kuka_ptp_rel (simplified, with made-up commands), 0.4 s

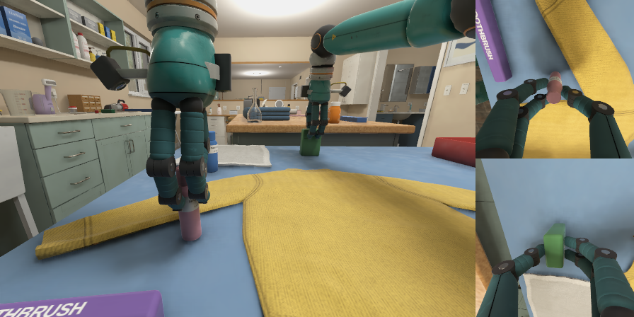R joints 107 50 -59 40 -105 87 25, 731 -319 77, 19 -5 -98, -96 19 -19, 25, tips 0 -21 145, 12 21 146, -12 21 146. L joints 124 45 -84 118 -82 80 88, 383 9 60, 0 1 -100, 98 -18 0, 9, tips 0 16 145, 12 -17 147, -12 -3 145. Torso joints 375. Base. Head -8 15. Camera 187 -13 146, 96 -14 -26, -14 -99 0

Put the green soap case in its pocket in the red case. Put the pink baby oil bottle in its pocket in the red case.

R: PTP_REL {A1 0.32, A2 0.71, A3 0.09, A4 1.26, A5 0.16, A6 0.80, A7 0.60}
R: GRIP(10.1)
L: PTP_REL {A1 0.17, A2 0.07, A3 0.16, A4 0.02, A5 0.25, A6 0.14, A7 -0.02}
L: GRIP(0.0)
